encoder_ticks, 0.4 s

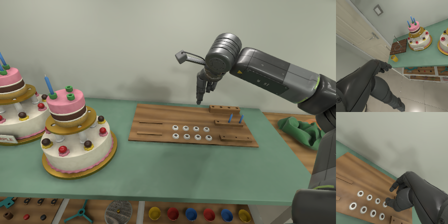R joints 135 77 -111 108 -112 88 -112, 483 -457 169, 0 1 -100, 77 -64 0, 9, tips 15 30 125, 15 64 125, 6 43 74, -10 41 66, -22 39 59. L joints 149 65 -98 94 96 -94 28, 462 372 356, 0 0 -100, -100 0 0, 96, tips 15 12 123, 21 -106 124, 4 -106 125, -13 -107 122, -28 -104 102. Torso joints 197. Base. Head -35 30. Camera 140 -52 476, 63 -50 -59, -57 -82 8
3587,2923,783,3280,772,3049,775,9,15,30,125,15,64,125,6,43,74,-10,41,66,-22,39,59,3745,2791,928,3115,3143,979,2370,96,15,12,123,21,-106,124,4,-106,125,-13,-107,122,-28,-104,102,197,0,0,2048,1651,2386

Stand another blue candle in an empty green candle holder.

3540,3061,788,3205,694,2997,686,9,15,30,125,15,64,125,6,43,74,-10,41,66,-22,39,60,3746,2791,928,3115,3142,979,2370,96,15,12,123,21,-106,124,4,-106,125,-13,-107,122,-28,-104,102,197,0,0,2048,1652,2386
